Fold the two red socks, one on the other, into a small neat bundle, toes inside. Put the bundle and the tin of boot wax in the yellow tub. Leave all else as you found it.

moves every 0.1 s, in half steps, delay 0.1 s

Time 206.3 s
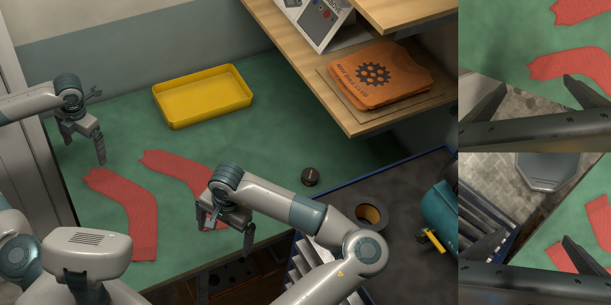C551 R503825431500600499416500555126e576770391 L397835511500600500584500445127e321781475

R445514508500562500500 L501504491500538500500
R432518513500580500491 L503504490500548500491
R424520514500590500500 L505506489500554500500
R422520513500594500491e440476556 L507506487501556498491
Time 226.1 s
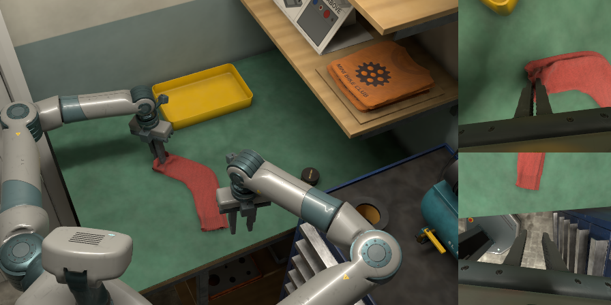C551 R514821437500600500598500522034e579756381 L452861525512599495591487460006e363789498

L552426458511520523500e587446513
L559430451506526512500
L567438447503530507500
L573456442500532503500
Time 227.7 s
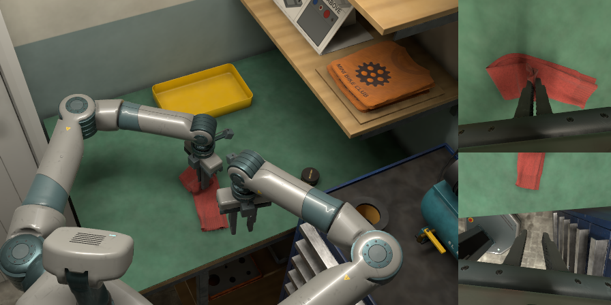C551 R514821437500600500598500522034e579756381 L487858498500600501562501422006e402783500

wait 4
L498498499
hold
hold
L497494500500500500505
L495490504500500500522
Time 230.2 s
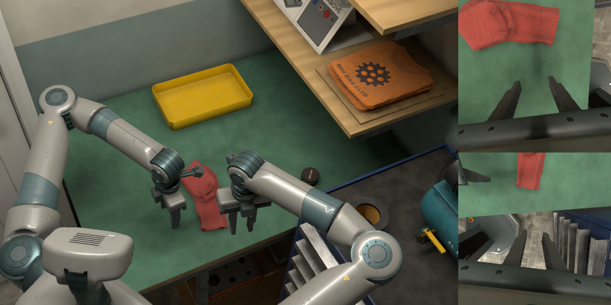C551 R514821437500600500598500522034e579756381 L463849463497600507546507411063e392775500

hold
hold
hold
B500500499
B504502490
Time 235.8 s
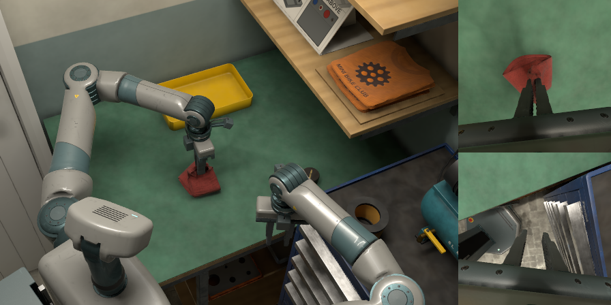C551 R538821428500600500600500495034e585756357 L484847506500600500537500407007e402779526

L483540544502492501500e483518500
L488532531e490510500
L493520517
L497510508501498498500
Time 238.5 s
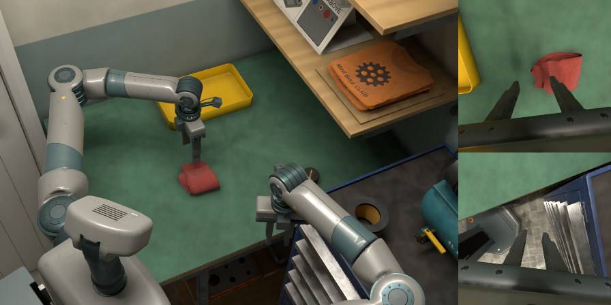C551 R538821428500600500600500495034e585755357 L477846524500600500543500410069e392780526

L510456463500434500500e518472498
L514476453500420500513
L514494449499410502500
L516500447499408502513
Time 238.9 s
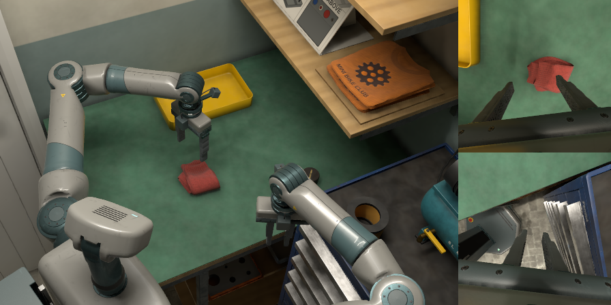C551 R538821428500600500600500495034e585756357 L478839519500600500573500431096e393776525

L516504447500406500500
L516504447500406500513
L516504447500406500500
L514502449500408500506e529488501
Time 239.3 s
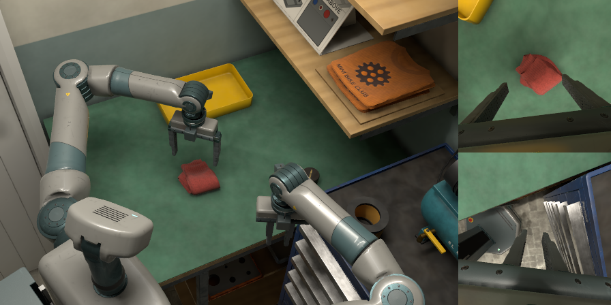C551 R538821428500600500600500495034e585756357 L481840510500600500597500478122e397775526

L513502455500420500500
L510502465500438500500
L506500477498462499500
hold
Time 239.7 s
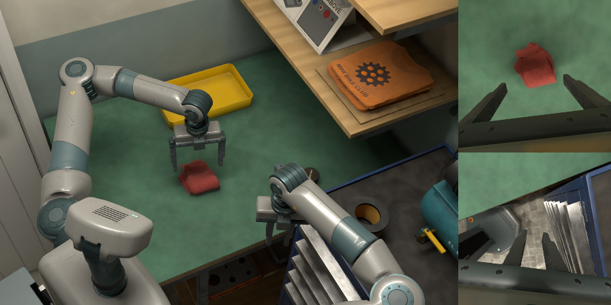C551 R538821428500600500600500495034e585756357 L483841504500600500598500521128e401773526

L499498494
hold
hold
hold
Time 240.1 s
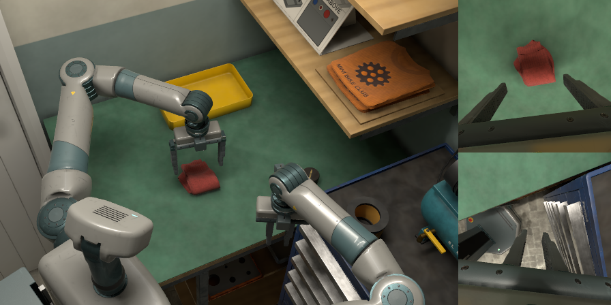C551 R538821428500600500600500495034e585756357 L483841503500600500597500526128e401773526

L499522504502494501500
L500548510502490501500
L501576513502488501500
L501588513500490500500
L500590507e504540505
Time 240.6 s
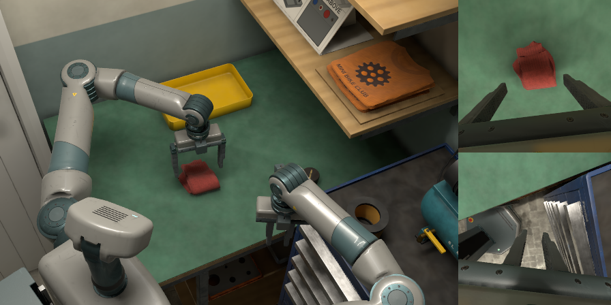C551 R538821428500600500600500495034e585756357 L483847504499600500596501529128e402776526

L500584503e508536503
L500570500e508530503
L500554497e506524502
L500530497
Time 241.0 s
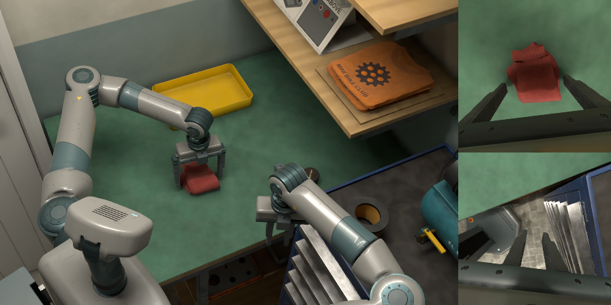C551 R538821428500600500600500495034e585756357 L483861506499600500595501532128e402782527

L500514497501500498477
L500502497501498498500
L500500497500498500464
hold
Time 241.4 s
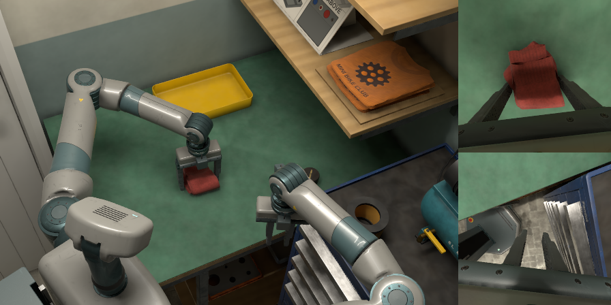C551 R538821428500600500600500495034e585756357 L483865506500600500595500532105e402784527

L501498498500498500490
L501496498500496500490
L498492499500496500490
L498488499500496500490
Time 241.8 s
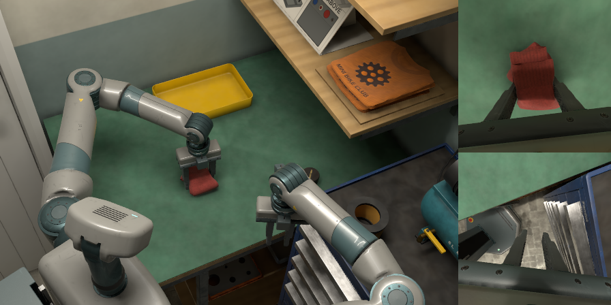C551 R538821428500600500600500495034e585756357 L483865506500600500594500533071e402784527

L498486499500498500490
L500490497500498500490
L500494497502500501490
L500498497502500501490
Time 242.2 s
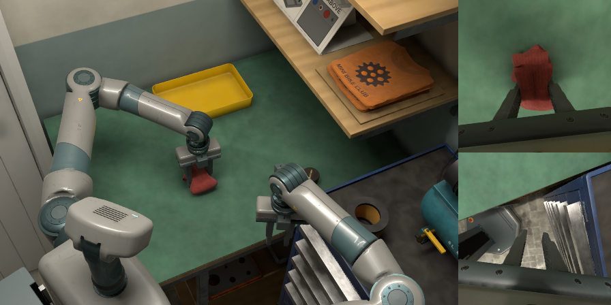C551 R538821428500600500600500495034e585756357 L483864506500600500594500535051e402784527

L500498497500500500490
L500498497500500500490
hold
hold
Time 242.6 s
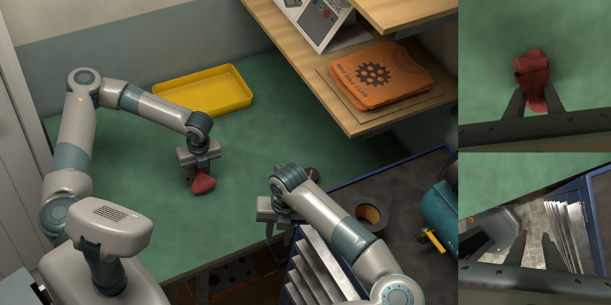C551 R538821428500600500600500495034e585756357 L483864505500600500594500535033e402783527

hold
hold
hold
L498500499
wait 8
L498476499
L500452500
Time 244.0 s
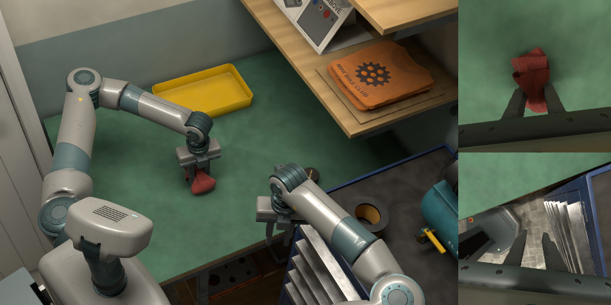C551 R538821428500600500600500495034e585756357 L483864506500600500594500535033e402784527

L499422504
L497406515
L490416552500498500500
L483436593e466478496
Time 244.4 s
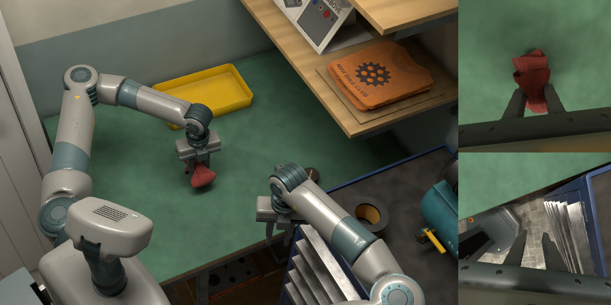C551 R538821428500600500600500495034e585756357 L483854507500600500594500535033e401780526

L475462627500496500500e466490496
L472478642500496500500e471496496
L471484647503494500500
L472486649
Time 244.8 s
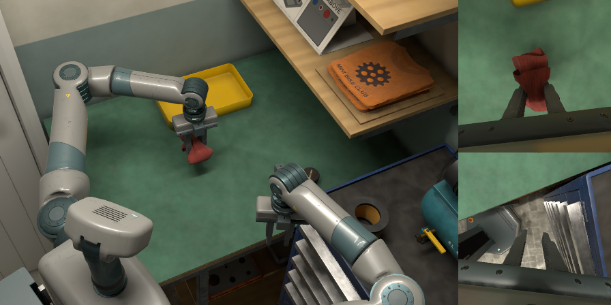C551 R538821428500600500600500495034e585756357 L480846524500600499593501537033e395777526

L472486649503496500500
L471488651503496500500
L472488649503494500500e527500504
L472490649e537496504
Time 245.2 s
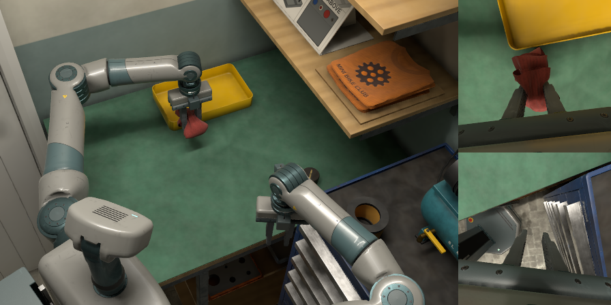C551 R538821428500600500600500495034e585756357 L475844549500600499592500539033e393778526

L472488649502496501500
L473488645503496500500
L477490626
L482492598504496501500
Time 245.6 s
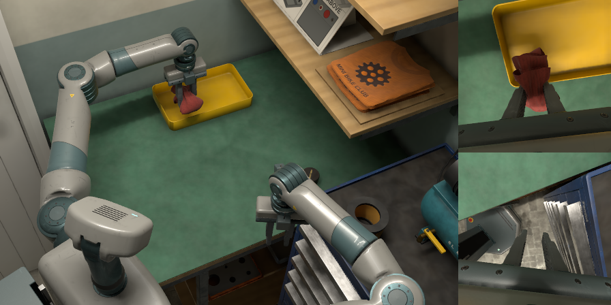C551 R538821428500600500600500495034e585756357 L471843574500600498591500541033e400778526

L490494559
L495494528
hold
hold
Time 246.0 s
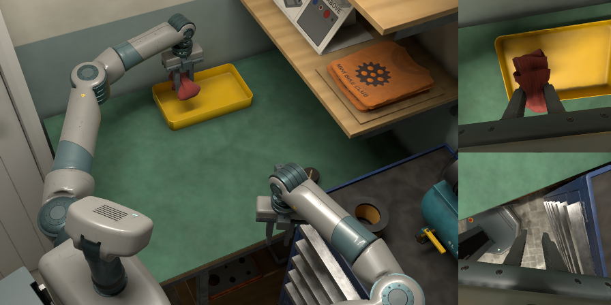C551 R538821428500600500600500495034e585755357 L468842586500600499590500543033e407778527

L500498497
hold
hold
L507516500
L513536502500502500500
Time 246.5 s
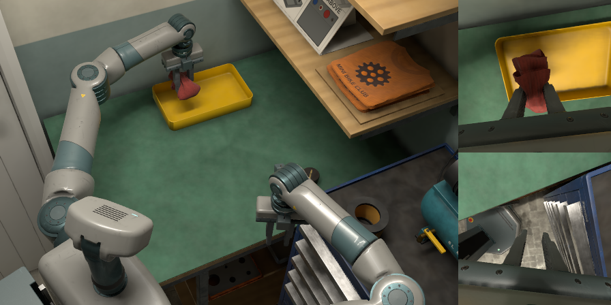C551 R538821428500600500600500495034e585755357 L468842587500600500590500543033e407778527

L516556502
L513566502
L507568500e517526500
L501566498e513530502
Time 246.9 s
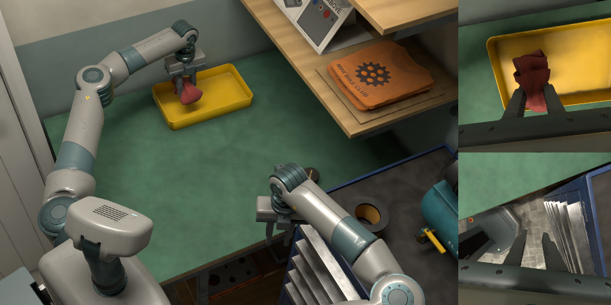C551 R538821428500600500600500495034e585756357 L470850587500600500591500542033e410782527

L500556497e510524500
L500544497
L500524497
L500510497
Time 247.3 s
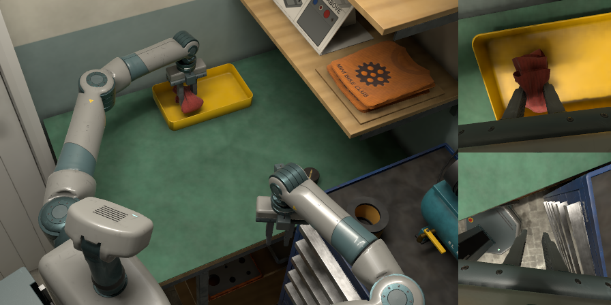C551 R538821428500600500600500495034e585756357 L471860588500600500591500542033e411786527

hold
hold
hold
L498498496500500500528
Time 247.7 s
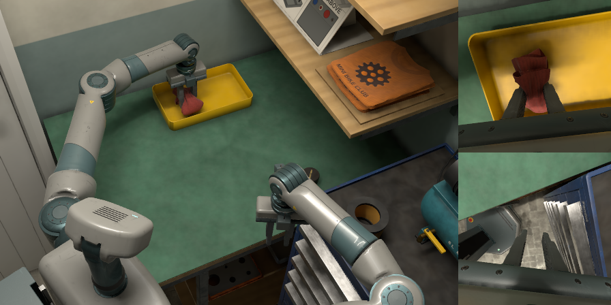C551 R538821428500600500600500495034e585756357 L471862588500600500591500542033e411786527

L499496494500498500540
L499496494500498500540
L501496496500498500540
L500496497502498501529
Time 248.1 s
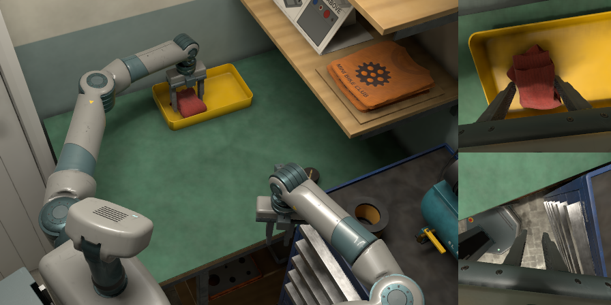C551 R538821428500600500600500495034e585756357 L471862587500600500590500543101e410786527

L500492497
L500472497
L500446497
L501412496501502498500
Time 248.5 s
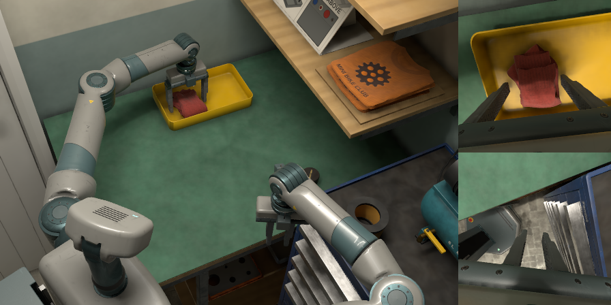C551 R538821428500600500600500495034e585756357 L471860588499600500590500544116e410786527

L506394492501506498500
L529402469502514497500
L560424444505522496497e511462498
L588456418508530496500
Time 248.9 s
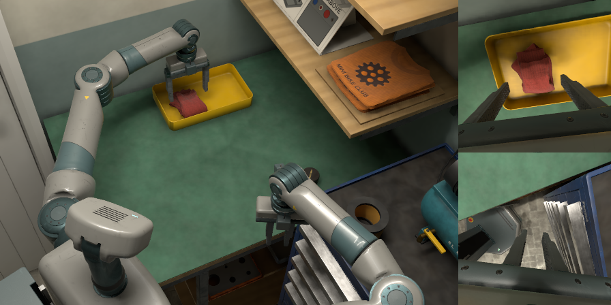C551 R538821428500600500600500495034e585756357 L473845586501600501592499540116e409780527

L602478406509536494500
L608492397509538494497
L608496397509538494495e536496498
L609498396509538494500e548492498
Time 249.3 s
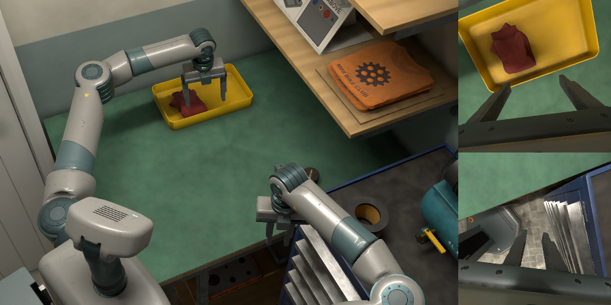C551 R538821428500600500600500495034e585756357 L489841571504600506598495521108e410777526

L610496397509538494500
L610498397511538495500
L610498397511538495496
L609498396512536497500e574496489
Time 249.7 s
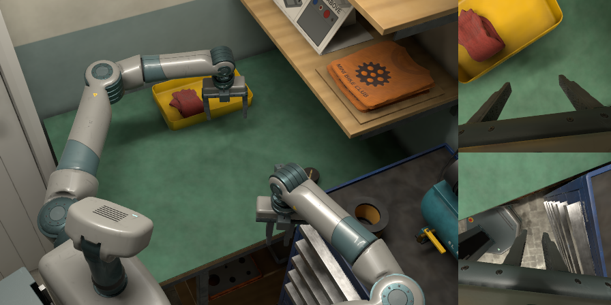C551 R538821428500600500600500495034e585756357 L507841555509599511600492499104e418775526

L609498396512536497500e582490485
L609496396514536498500
L610496397514538498496
L609498399514538498500
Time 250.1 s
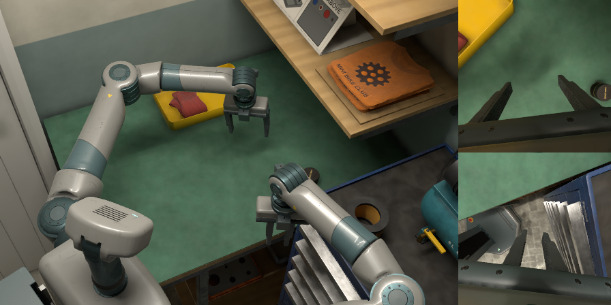C551 R538821428500600500600500495034e585756357 L525841538513598516597491478100e430774524

L609498399513538499500e599498468
L609498399514536498500e604492461
L609496399516536499496
L609496399516536499500
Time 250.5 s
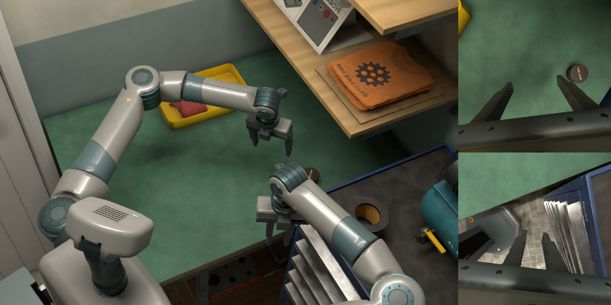C551 R538821428500600500600500495034e585756357 L544841522517596521590493457096e445773519

L607500402516536502500
L603512421514532500500
L594524447512526501500e590516446
L572534482508516499500
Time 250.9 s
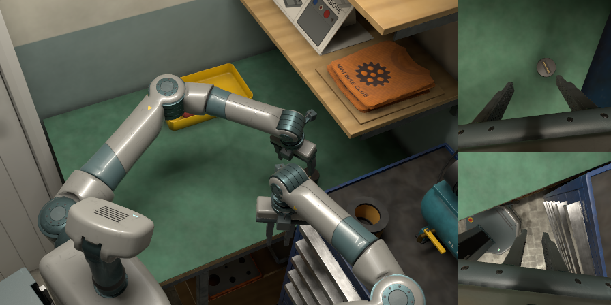C551 R538821428500600500600500495034e585756357 L561842507521595525580499440096e463772510

L548536505
L522526513
L509512511
hold
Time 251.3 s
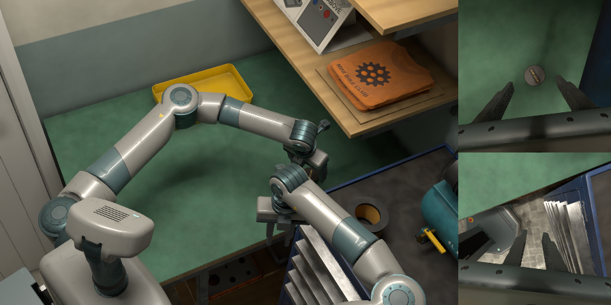C551 R538821428500600500600500495034e585755357 L570848507522594527577500436096e471776505

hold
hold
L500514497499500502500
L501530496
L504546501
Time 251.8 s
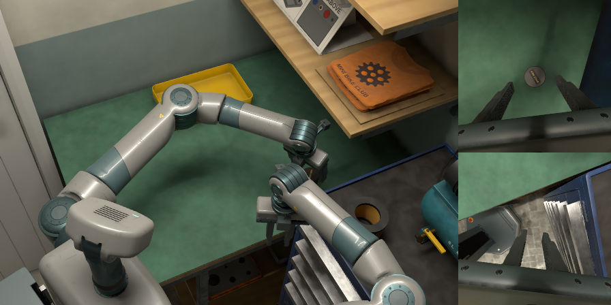C551 R538821428500600500600500495034e585755357 L570848508522594527577500436096e471776505

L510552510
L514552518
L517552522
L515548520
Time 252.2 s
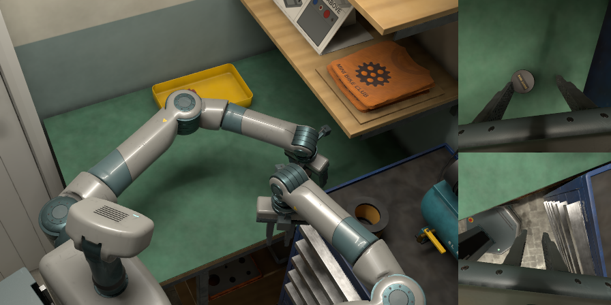C551 R538821428500600500600500495034e585755357 L571856509521594526577500436096e473781504

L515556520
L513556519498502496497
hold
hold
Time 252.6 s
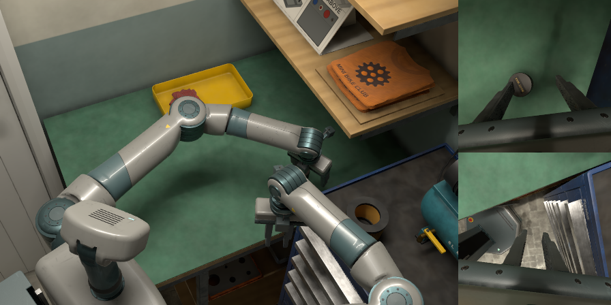C551 R537820427501600501600500495034e585756357 L572857510516594529578506438094e478783500

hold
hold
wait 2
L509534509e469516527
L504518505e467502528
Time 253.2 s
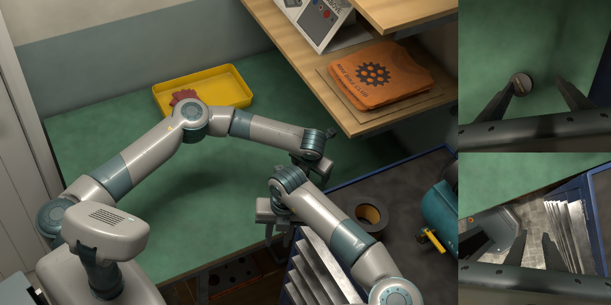C551 R537820427500600501600500495034e585756357 L572857510515594530579507439094e479783499

L498494499
L487470493492508487500
L468460497
L449456503
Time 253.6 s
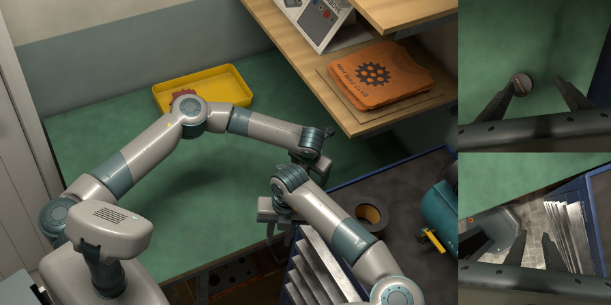C551 R538821428500600500600500495034e585756357 L572856510517594528578504438093e476781502

L441464507
L451480510
L471492506
L485498504
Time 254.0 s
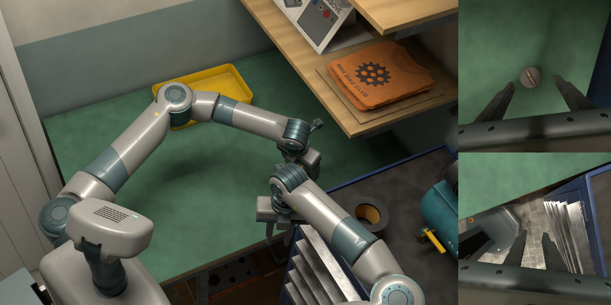C551 R538820428500600500600500495034e585756357 L564850511522594527577500436093e466777509

hold
hold
L498498499
hold
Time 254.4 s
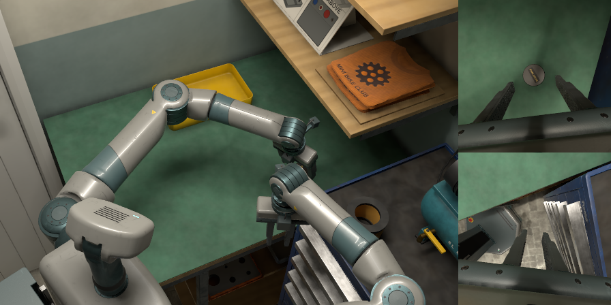C551 R538821428500600500600500495034e585756357 L562850511522594526577500436093e464777510

L502508501
L504522508
L511540515
L517556522
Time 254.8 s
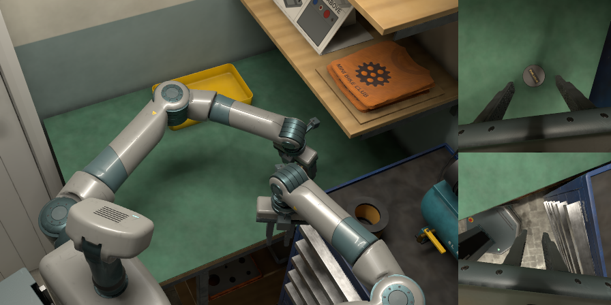C551 R538821428500600500600500495034e585756357 L563852512521594526577500436093e465778510

L520560524e520542490
L517554522501500498500e520532490
L511538515e516524492
L504520508
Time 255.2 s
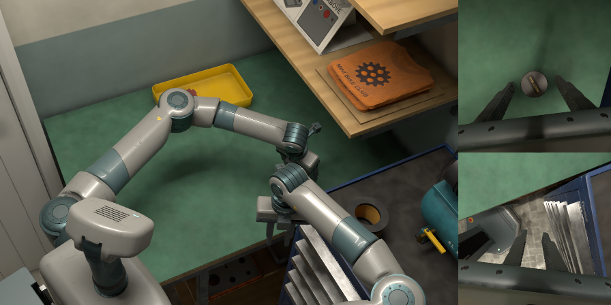C551 R538821428500600500600500495034e585755357 L566861516521594526577500436093e468783509

hold
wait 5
L497498500
hold
hold
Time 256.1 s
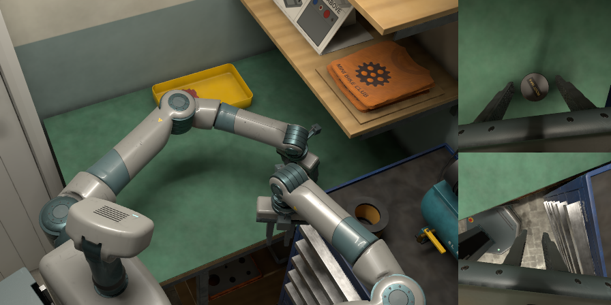C551 R538821428500600500600500495034e585756357 L566863517522594526577500436093e468785508

hold
L498496499500498500478
L498496496498498499460
L498496496498496499469
hold
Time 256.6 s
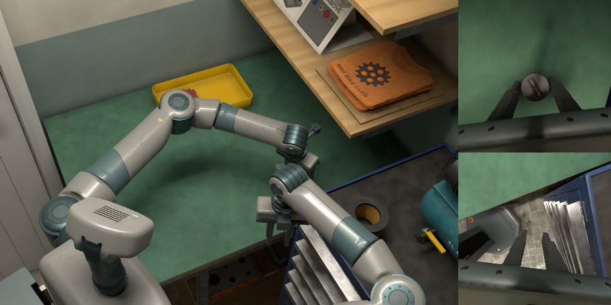C551 R538821428500600500600500495034e585756357 L566863517522594526577500436057e468785508

hold
hold
L493474493
L487448488
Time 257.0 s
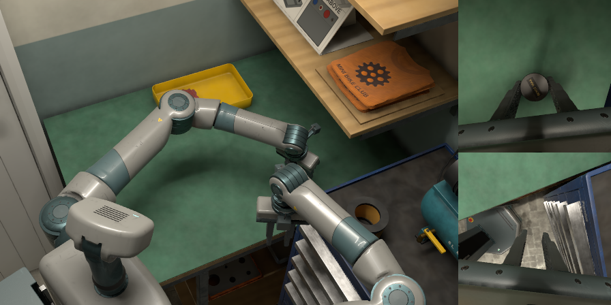C551 R538821428500600500600500495034e585756357 L566863516522594526578499437057e468785508

L475416487502502501500
L461404497
L442420533e446458528
L424448576e426472538
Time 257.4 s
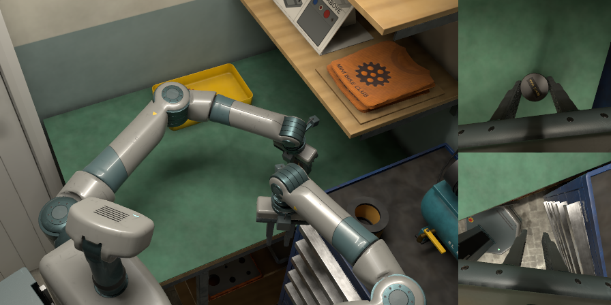C551 R538821428500600500600500495034e585756357 L562851515522594527577500437057e465779510

L412476609e411492545
L407492623e407504544
L407496627500502500500e409512541
L407498627e414510534
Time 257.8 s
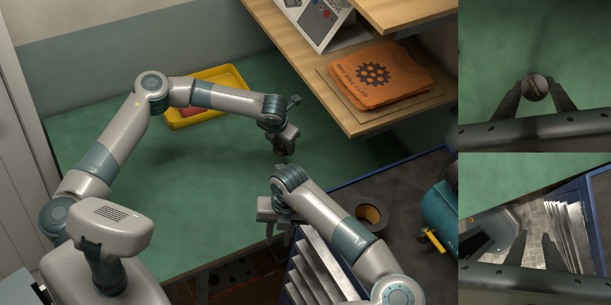C551 R538821428500600500600500495034e585756357 L549847532522594526577500437057e451776517

L407498627e420510529
L408498626
L408498626
L409498627
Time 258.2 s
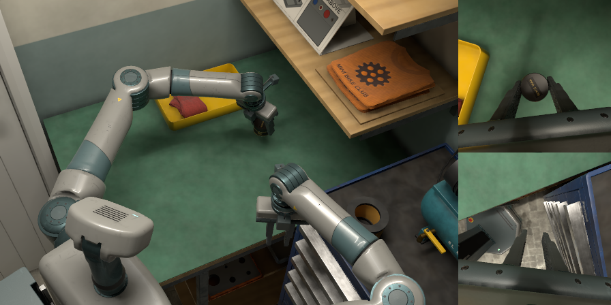C551 R538821428500600500600500495034e585756357 L534847553522594526577500436057e436777523

L409498627e445514512
L409498627e454512509
L408498626e461512507
L408496626502498501500e475514504
